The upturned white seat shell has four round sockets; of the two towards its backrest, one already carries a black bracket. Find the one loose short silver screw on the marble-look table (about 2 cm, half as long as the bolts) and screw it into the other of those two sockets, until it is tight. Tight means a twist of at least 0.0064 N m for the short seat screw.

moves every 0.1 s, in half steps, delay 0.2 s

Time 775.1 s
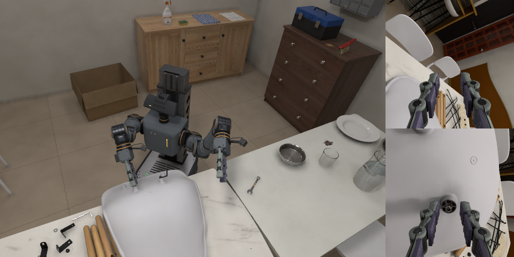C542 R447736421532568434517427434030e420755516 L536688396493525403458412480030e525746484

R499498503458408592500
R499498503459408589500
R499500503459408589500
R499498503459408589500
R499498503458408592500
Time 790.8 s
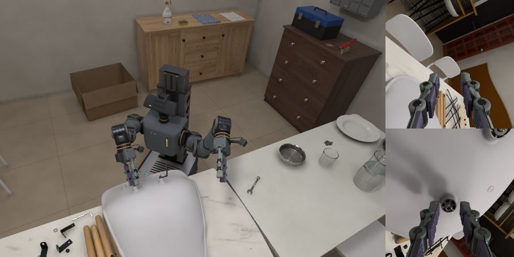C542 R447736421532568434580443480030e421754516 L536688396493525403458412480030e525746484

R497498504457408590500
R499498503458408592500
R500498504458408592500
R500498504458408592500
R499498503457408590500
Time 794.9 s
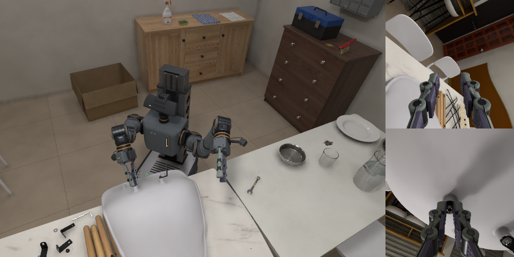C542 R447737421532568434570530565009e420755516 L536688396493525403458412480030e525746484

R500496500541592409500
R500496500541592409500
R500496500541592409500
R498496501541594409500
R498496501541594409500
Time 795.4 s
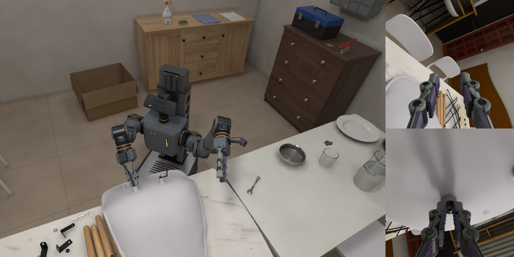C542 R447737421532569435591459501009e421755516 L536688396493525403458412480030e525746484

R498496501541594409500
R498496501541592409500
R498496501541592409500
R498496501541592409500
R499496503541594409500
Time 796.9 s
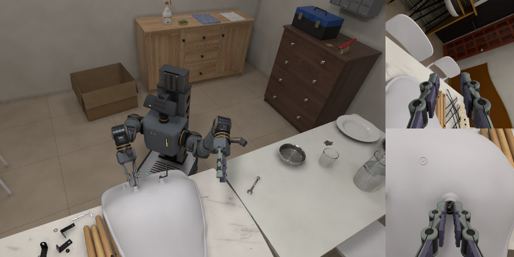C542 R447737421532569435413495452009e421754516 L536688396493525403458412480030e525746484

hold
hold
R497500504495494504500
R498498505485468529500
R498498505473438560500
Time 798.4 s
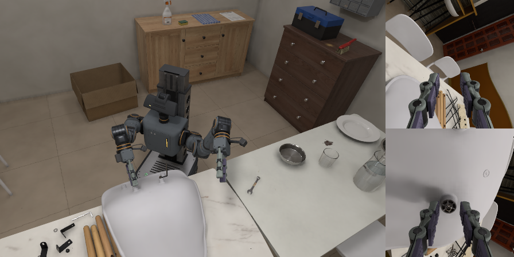C542 R447736421532568434545428447030e421755516 L536688396493525403458412480030e525746484

R499500503458406592500
R499498503458406592500
R501498502457408590500
R499500503459414584500
R499500503471438560500
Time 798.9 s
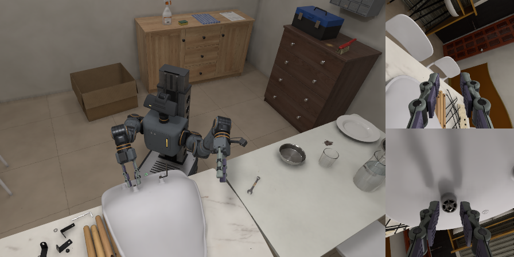C542 R447737421532568434595481526030e420754516 L536688396493525403458412480030e525746484

hold
hold
R500498504
hold
R500498504500500500478
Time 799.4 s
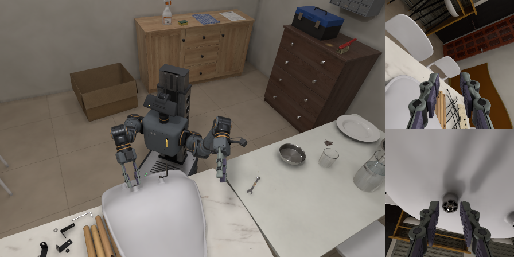C542 R447737421532568434580517557030e421754516 L536688396493525403458412480030e525746484

hold
R498498505502504495500
R498498505513530472500
R499500503524558444500
R499498503535576425500
R499498503538582417500
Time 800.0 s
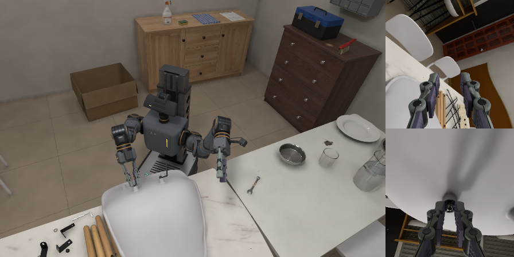C542 R447737421532568434589502545009e421755516 L536688396493525403458412480030e525746484

R499498503540584416500
R502498504540586416497
R502498504540586416507
R502498504535582421500
R502498504524556444500
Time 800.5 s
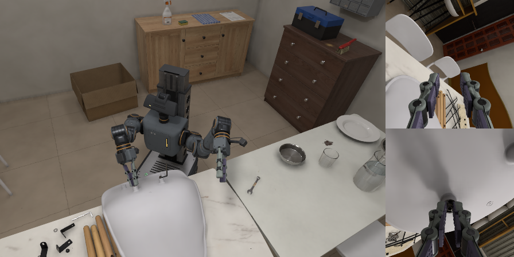C542 R447737421532568434583446485009e420754516 L536688396493525403458412480030e525746484

R502498504512530470500
hold
hold
hold
hold
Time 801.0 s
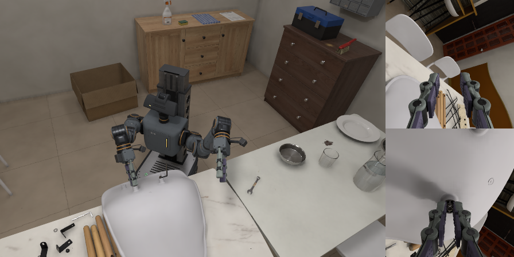C542 R447737421532568434553430453009e421755516 L536688396493525403458412480030e525746484

hold
R501498502508518480500
R501498502517538461500
R501498502524552448500
R502498504523554447500
R502498504517538461500
hold
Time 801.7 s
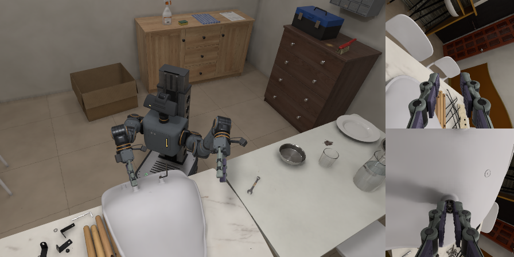C542 R447737421532568434525427436009e421755516 L536688396493525403458412480030e525746484

hold
hold
hold
R499498503500500500510
R499498503500500500507
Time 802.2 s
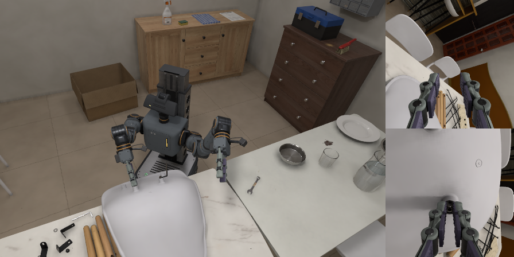C542 R447737421532568434507429430009e420755516 L536688396493525403458412480030e525746484

hold
R499498503
R494488512
R487470528
R481452547
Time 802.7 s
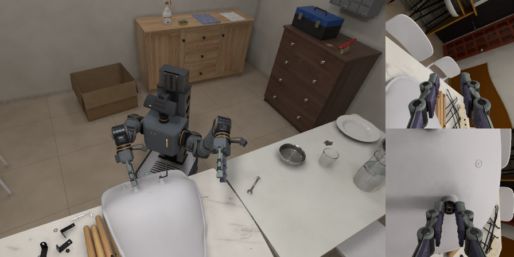C542 R447737421532568434507429430016e421755516 L536688396493525403458412480030e525746484

R474440561
R472434567500500500518
R472434567
R476442561
R481454547
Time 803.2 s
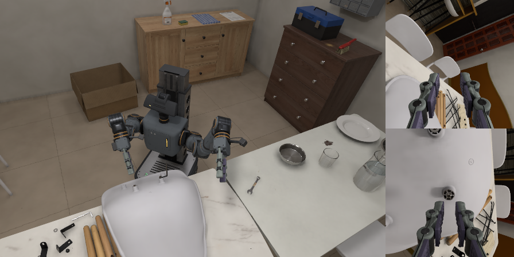C542 R443726431532568434507429430019e418753517 L536688396493525403458412480030e525746484

R486470531
R493482517
hold
hold
hold
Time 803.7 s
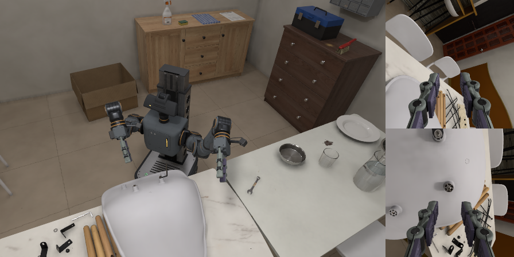C542 R439718439532568434507429430034e415747520 L536688396493525403458412480030e525746484

hold
hold
hold
hold
hold
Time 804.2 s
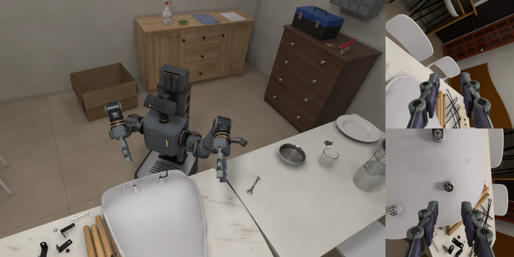C542 R439718439532568434507429430034e416747520 L536688396493525403458412480030e525746484

hold
hold
hold
hold
hold
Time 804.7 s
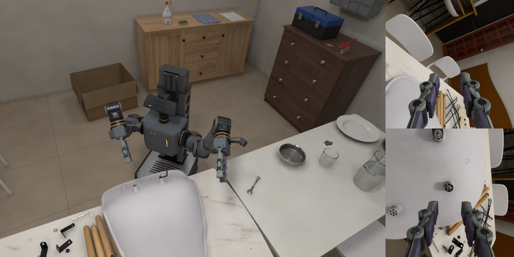C542 R439718439532568434507429430034e416747520 L536688396493525403458412480030e525746484

done
